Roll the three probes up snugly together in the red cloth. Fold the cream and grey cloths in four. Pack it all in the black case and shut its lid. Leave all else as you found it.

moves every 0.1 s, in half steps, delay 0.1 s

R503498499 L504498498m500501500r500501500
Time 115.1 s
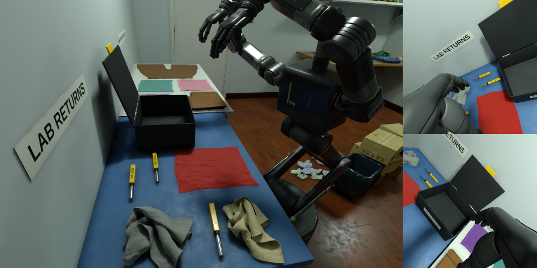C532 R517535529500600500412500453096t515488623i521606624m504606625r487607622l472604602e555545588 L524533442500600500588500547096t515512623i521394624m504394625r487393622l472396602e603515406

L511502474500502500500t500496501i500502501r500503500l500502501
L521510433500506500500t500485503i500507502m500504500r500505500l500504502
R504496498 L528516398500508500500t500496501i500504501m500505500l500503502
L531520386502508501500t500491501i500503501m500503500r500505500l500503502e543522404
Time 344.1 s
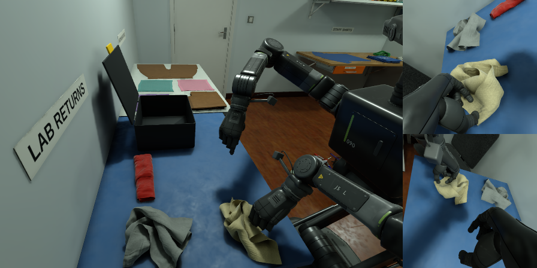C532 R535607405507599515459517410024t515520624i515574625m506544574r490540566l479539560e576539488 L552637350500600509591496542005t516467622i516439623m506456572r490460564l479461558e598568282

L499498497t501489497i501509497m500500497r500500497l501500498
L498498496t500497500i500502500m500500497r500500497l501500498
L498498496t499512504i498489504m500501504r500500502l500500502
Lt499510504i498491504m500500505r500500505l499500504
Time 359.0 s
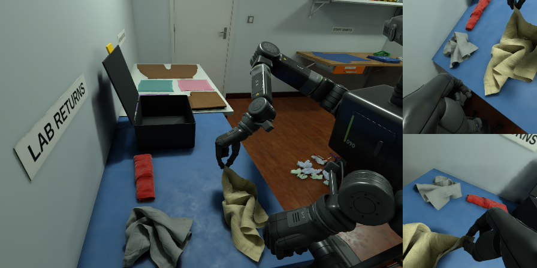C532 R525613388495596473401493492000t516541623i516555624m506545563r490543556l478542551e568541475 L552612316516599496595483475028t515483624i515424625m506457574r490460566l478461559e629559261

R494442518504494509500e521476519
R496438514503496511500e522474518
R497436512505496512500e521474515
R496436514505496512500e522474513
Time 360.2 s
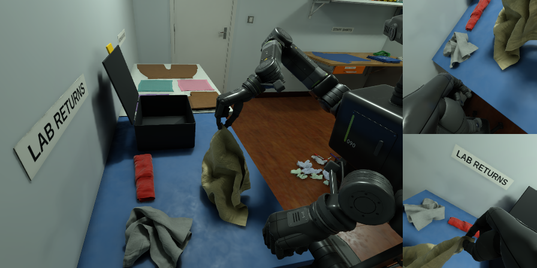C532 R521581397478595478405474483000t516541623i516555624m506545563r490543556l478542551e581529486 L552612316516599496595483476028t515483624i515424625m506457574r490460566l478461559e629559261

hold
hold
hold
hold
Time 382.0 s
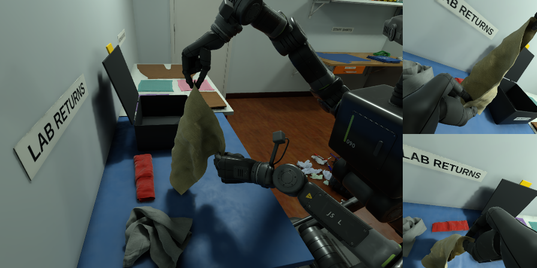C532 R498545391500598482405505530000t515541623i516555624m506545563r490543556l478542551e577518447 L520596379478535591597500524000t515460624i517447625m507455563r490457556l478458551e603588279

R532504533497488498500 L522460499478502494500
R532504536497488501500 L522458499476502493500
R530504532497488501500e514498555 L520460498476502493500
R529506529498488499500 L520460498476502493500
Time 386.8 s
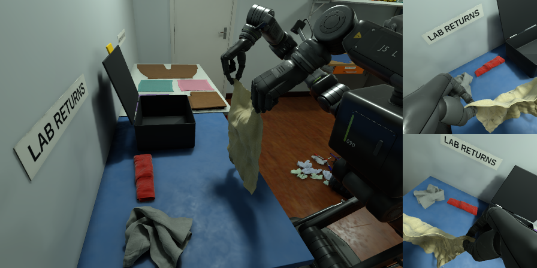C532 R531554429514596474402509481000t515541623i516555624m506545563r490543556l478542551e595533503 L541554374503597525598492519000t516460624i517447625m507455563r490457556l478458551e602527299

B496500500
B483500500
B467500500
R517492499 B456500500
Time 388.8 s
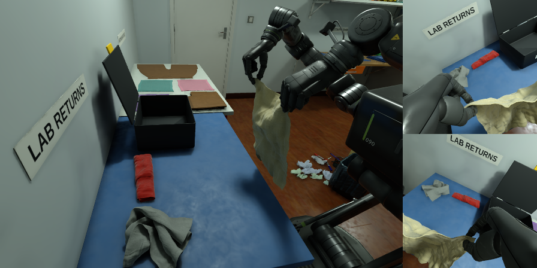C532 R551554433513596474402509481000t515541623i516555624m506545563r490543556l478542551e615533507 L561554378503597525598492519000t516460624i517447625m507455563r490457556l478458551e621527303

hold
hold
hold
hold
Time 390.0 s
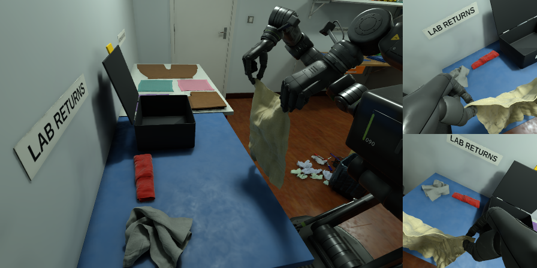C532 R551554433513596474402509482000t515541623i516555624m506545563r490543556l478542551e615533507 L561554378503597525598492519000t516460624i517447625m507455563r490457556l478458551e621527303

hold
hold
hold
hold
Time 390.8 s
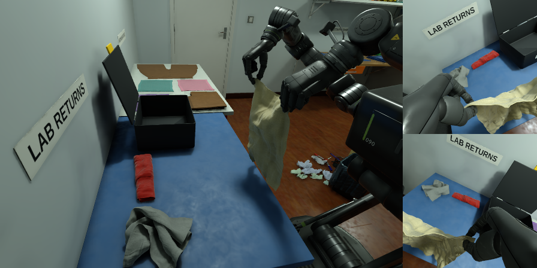C532 R551554433513596474402509482000t515541623i516555624m506545563r490543556l478542551e615533507 L561554378503597525598492519000t516460624i517447625m507455563r490457556l478458551e621527303

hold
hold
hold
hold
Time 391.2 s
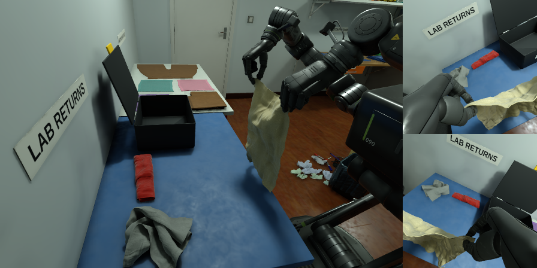C532 R551554433513596474402509482000t515541623i516555624m506545563r490543556l478542551e615533507 L561554378503597525598492519000t516460624i517447625m507455563r490457556l478458551e621527303

R517506499501500498500 L518506497501500498500
R532514501500500496500 L533514496500500496500
R544520500501500494500 L545518494501500494500
R544518500501500494500 L545516494502500492500
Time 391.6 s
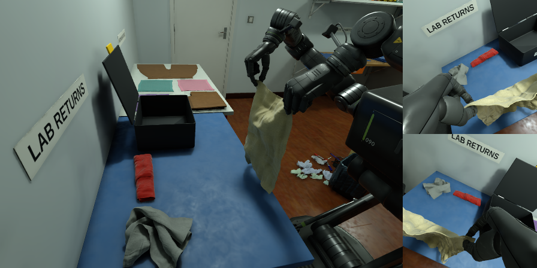C532 R553555433514596475402510482000t515541623i516555624m506545563r490543556l478542551e616534508 L563556378504597526598491519000t516460624i517447625m507455563r490457556l478458551e622527301

R544520500501500494500e502524515 L544518493502500492500
R542518499501500494500 L543520495500500493500
R541520501502500492500 L543520495500502493500
R539520500 L541520494501502494500
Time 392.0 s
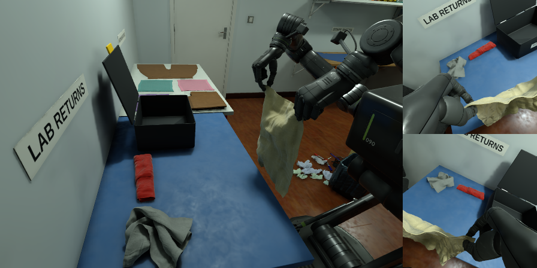C532 R562560433519595475403515482000t515541623i516555624m506545563r490543556l478542551e617538512 L573560377509596526597485519000t516460624i517447625m507455563r490457556l478458551e623529298

R529530498501500494500 L529528494501500494500
R514538497 L515538495
R505546496502500497500 L505546496500500496500e499512490
R502546497502500497500 L503548495e498516487
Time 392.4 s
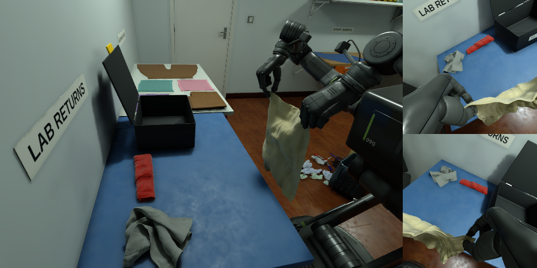C532 R567565433522595476403518482000t515541623i516555624m506545563r490543556l478542551e618541514 L578565376512596527597482518000t516460624i517447625m507455563r490457556l478458551e624531295

R505546496 L504544493501500498500
R505544496 L506544494501500498500
R505546496501500498500 L506546494
R502544497 L501544494501500498500
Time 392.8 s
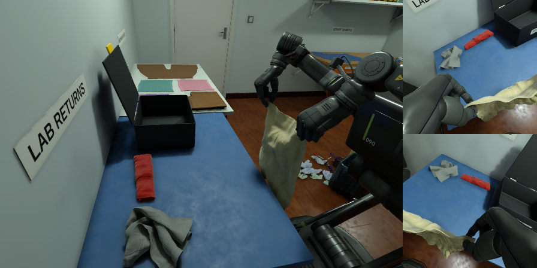C532 R567576433523594477404520482000t515541623i516555624m506545563r490543556l478542551e618544515 L578576376514595527596480518000t516460624i517447625m507455563r490457556l478458551e623534293

R485540494e492506498 L486540492
R468534491e486500492 L468534491
R455530490e479496485 L455532490
R452530490 L453532489
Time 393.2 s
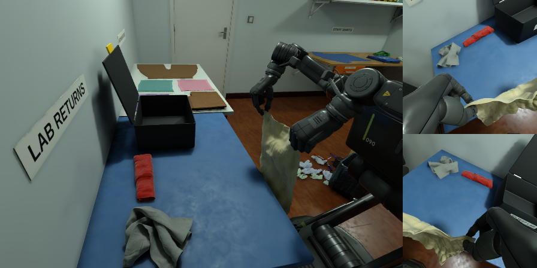C532 R563584432524594477404521482000t515541623i516555624m506545563r490543556l478542551e616546515 L574584374515595528596479518000t516460624i517447625m507455563r490457556l478458551e621539292

R455530490500500500500 L455530490500500500500
R458530489 L457530491
R455530490 L455530490e486516508
R454530491 L455532490
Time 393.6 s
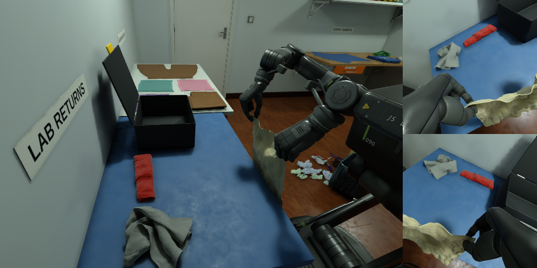C532 R554591430525594477404521482000t515541623i516555624m506545563r490543556l478542551e611546511 L565591373516595528596479518000t516460624i517447625m507455563r490457556l478458551e618544293

R455530490 L455530490
R459530490 L458530489
R474518494 L472518493
R490506497
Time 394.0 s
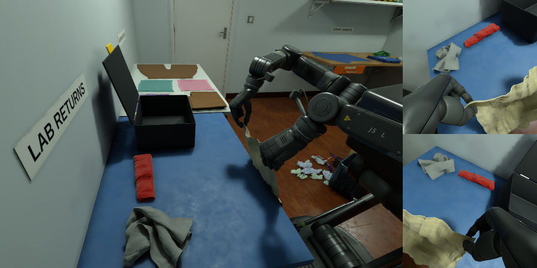C532 R545597428525594477404521482000t515541623i516555624m506545563r490543556l478542551e606547507 L556597371516595528596479518000t516460624i517447625m507455563r490457556l478458551e615547294

hold
hold
hold
hold
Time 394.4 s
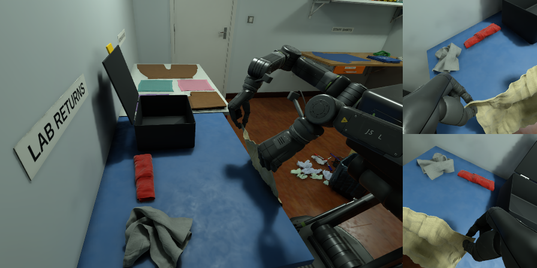C532 R544597428525594477404521482000t515541623i516555624m506545563r490543556l478542551e605547507 L555597371515595528596479518000t516460624i517447625m507455563r490457556l478458551e615548295

hold
hold
hold
hold
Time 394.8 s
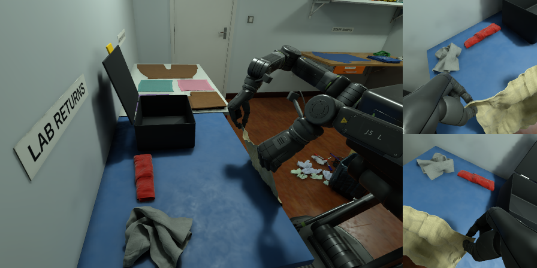C532 R544598428525594477404521482000t515541623i516555624m506545563r490543556l478542551e605547507 L555597371515595528596479518000t516460624i517447625m507455563r490457556l478458551e615548295

hold
hold
hold
hold
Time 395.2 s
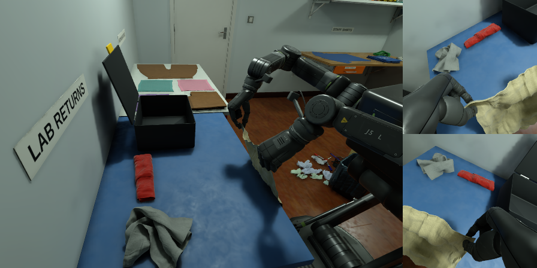C532 R544597428525594477404521482000t515541623i516555624m506545563r490543556l478542551e605547507 L555597371515595528596479518000t516460624i517447625m507455563r490457556l478458551e615548295

R484506495 L484508495
R467516492502500501500 L467518492
R455524490 L455524490498500499500
R453524489e472500469 L455524490
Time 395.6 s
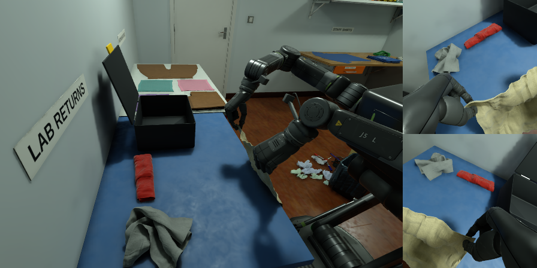C532 R540600428524594477404521482000t515541623i516555624m506545563r490543556l478542551e603548505 L551600370516595527596479518000t516460624i517447625m507455563r490457556l478458551e614550295

R457522491502500501500 L457522491497500501500e484512519
R459520490503498502500 L459524490
R459520490 L458520489
R456522488503500502500 L457524491
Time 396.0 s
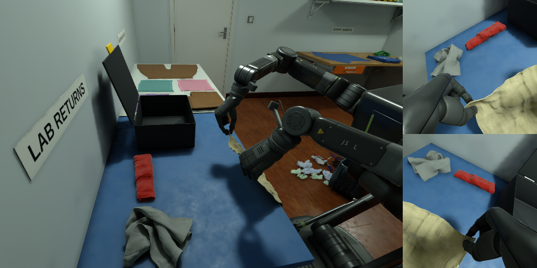C532 R531605426525595479404521482000t515541623i516555624m506545563r490543556l478542551e598548499 L542605368516595526596479518000t516460624i517447625m507455563r490457556l478458551e611552299

R455524490 L455524490497502501500
R455524490503500502500 L457524491
R457524491 L458522489
R457522491502500501500 L457520491
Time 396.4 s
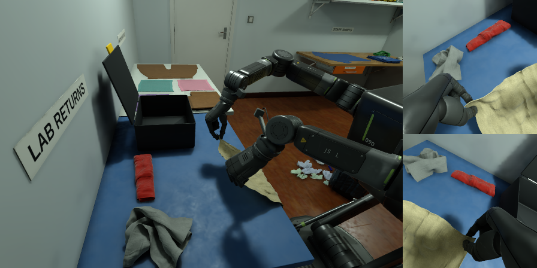C532 R522610424524595481404521482000t515541623i516555624m506545563r490543556l478542551e592551493 L533610366516596525596479518000t516460624i517447625m507455563r490457556l478458551e607557303

R459518490503500499500e477508461 L459518490
R463512492 L461514491498500499500
R463508492503500499500 L464512490
R465510493 L465510493501500498500
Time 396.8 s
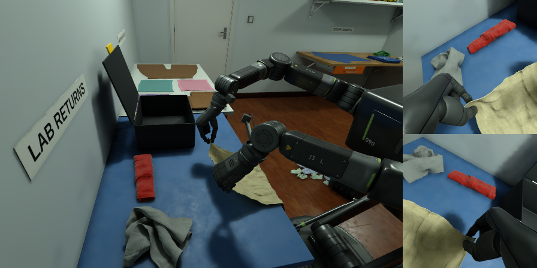C532 R513613423525595482404522482000t515541623i516555624m506545563r490543556l478542551e587553486 L524614365517596524596478518000t516460624i517447625m507455563r490457556l478458551e604560308

R463510492 L463510492
R463510492503500499500 L462510489501498498500
R464510490 L464510490
R464510490501500498500 L466510491
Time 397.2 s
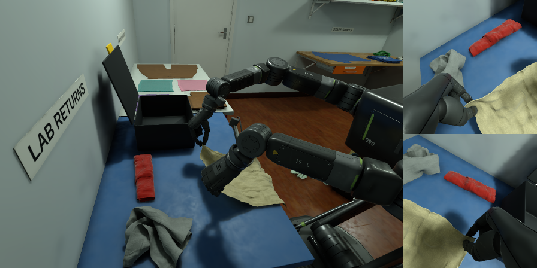C532 R506616421526595483404523482000t515541623i516555624m506545563r490543556l478542551e583556478 L517616363518595525596477518000t516460624i517447625m507455563r490457556l478458551e601564315

R463510492501500498500 L463508492500500500500
R465508493 L466508491
R480506495 L480508495501500498500
L493502496500500500500
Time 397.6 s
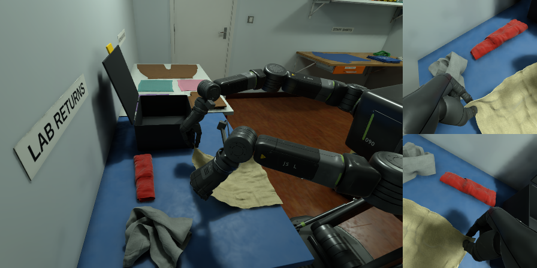C532 R498619420527595484405524482000t515541623i516555624m506545563r490543556l478542551e579561469 L509619362519595525595476518000t516460624i517447625m507455563r490457556l478458551e599567325

hold
hold
R503496499
hold
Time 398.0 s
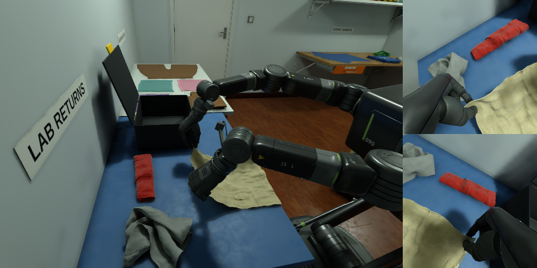C532 R498619420527595484405524482000t515541623i516555624m506545563r490543556l478542551e579561467 L509619362519595525595476518000t516460624i517447625m507455563r490457556l478458551e598568328

hold
R518484501500500504500 L520484502500500504500
R535472504499500509500 L536472505498500508500e516470437
R547462507498500511500e524460561 L548462505498500511500
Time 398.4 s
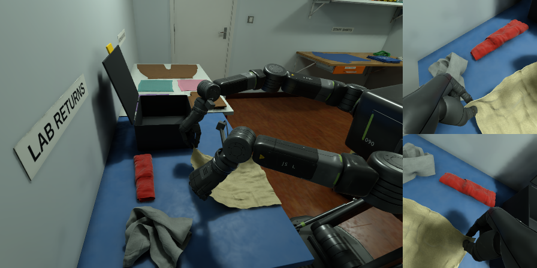C532 R499618420525595484404523482000t515541623i516555624m506545563r490543556l478542551e579561469 L510618362518595524596477518000t516460624i517447625m507455563r490457556l478458551e598567326

R550464506498500508500 L550466506499500509500
R546472509499500506500 L547474507500500507500
R543482507498500503500 L543480507500500504500
R541486506498500503500 L541484506
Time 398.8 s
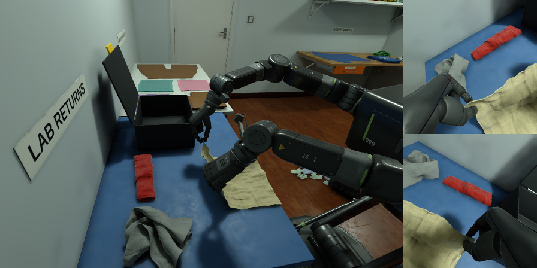C532 R508612422520597483403517482000t515541623i516555624m506545563r490543556l478542551e585553481 L519612364512596524597484518000t516460624i517447625m507455563r490457556l478458551e603560312

R539484505496500502500 L539484505501500503500
R540484507498500503500 L541486506500500504500
R540486507498500503500 L541486506
R541496506 L540496507
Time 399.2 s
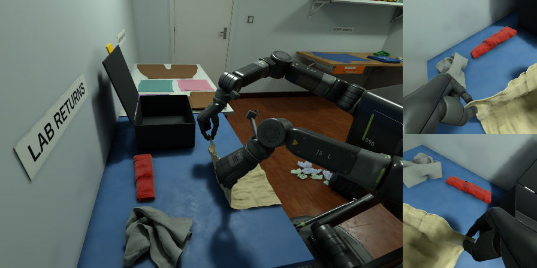C532 R515609423518597481403514482000t515541623i516555624m506545563r490543556l478542551e589551488 L526609365509597523597486518000t516460624i517447625m507455563r490457556l478458551e606558306

R539506505497500501500e517498526 L538508506499500502500
R536516505499500502500e515498523 L536518505e503498490
R536518505499500502500e513498524 L536518503501500503500e508500482
R536518505499500502500 L537520504e508504482
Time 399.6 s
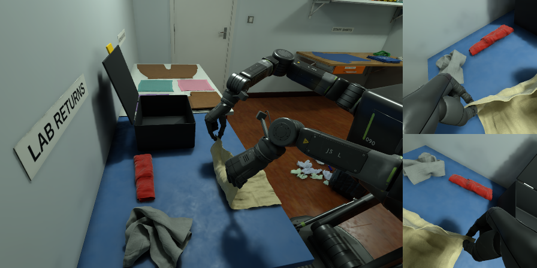C532 R522611425516597480402512482000t515541623i516555624m506545563r490543556l478542551e593550494 L533611366508597522597487519000t516460624i517447625m507455563r490457556l478458551e608556302

R536514505 L537514504501500503500
R536514505498500503500 L538514506498500503500
R536518505 L536516505
R524510503 L524510503
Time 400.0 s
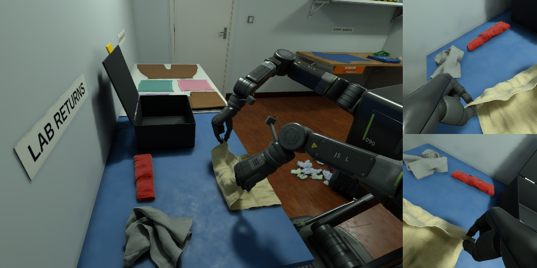C532 R529615426515597479402511482000t515541623i516555624m506545563r490543556l478542551e596551499 L540615368506597522598490519000t516460624i517447625m507455563r490457556l478458551e610556299

hold
hold
hold
hold
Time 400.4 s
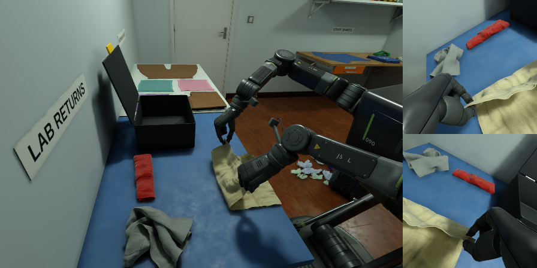C532 R530616426514597479402511482000t515541623i516555624m506545563r490543556l478542551e598552501 L542616368506597522598490519000t516460624i517447625m507455563r490457556l478458551e610557298

hold
hold
L502496501
hold
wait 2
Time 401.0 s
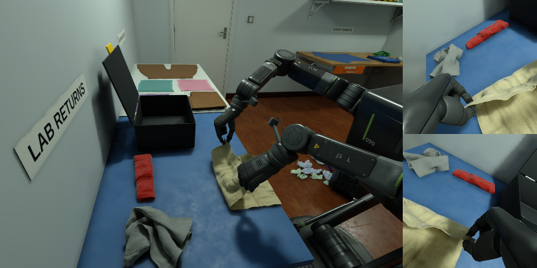C532 R530616426515597479402511482000t515541623i516555624m506545563r490543556l478542551e598552501 L542616368506597522598489519000t516460624i517447625m507455563r490457556l478458551e610557298

R523504500 L522504499
R541512501 L541512501
R555516505 L556518503
R554516504 L554518504e510502483
R546516504499500502500 L545518503501500503500e509502485
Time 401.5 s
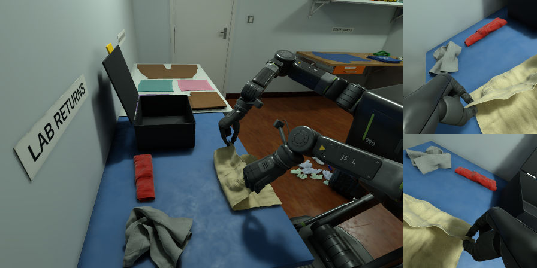C532 R536618427514597479402510482000t515541623i516555624m506545563r490543556l478542551e600553504 L548618369506597522598490519000t516460624i517447625m507455563r490457556l478458551e612557296

R536516503 L536516503e506502490
R531514502499500502500 L531514502
R531514502501500503500e512502512 L531514502499500502500
R533516503500500504500 L534516502498500503500
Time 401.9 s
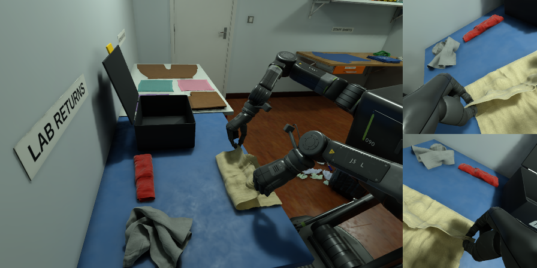C532 R544622427513597478402509482000t515541623i516555624m506545563r490543556l478542551e603555508 L555622370505597522598491519000t516460624i517447625m507455563r490457556l478458551e613558293

R531514502 L531514502500502504500
R521510501499500502500 L521508501
R510502499 L509502501
hold
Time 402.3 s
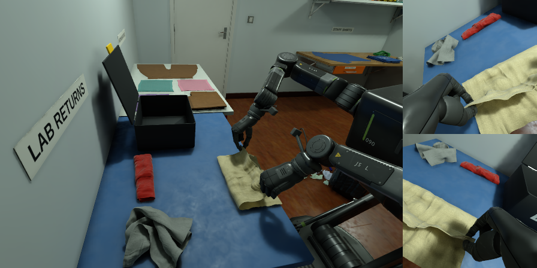C532 R549625428511597478402507482000t515541623i516555624m506545563r490543556l478542551e606556510 L560625370503598522598493518000t516460624i517447625m507455563r490457556l478458551e614559292

hold
hold
hold
hold
R511502502500500512500 L507502500496498511500
